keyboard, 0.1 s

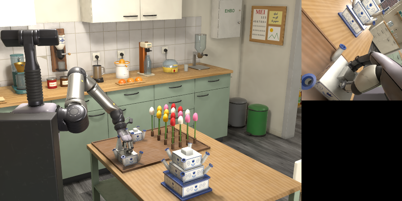R -125 760 1648, 0 100 0, 51 0 -86, 25, tips 13 18 104, 20 55 105, 6 55 105, -9 34 53. Base. Camera 833, 0 28 96, 100 1 0

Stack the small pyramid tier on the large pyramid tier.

> d2 r9 s1 x15 ring 0 0 -2
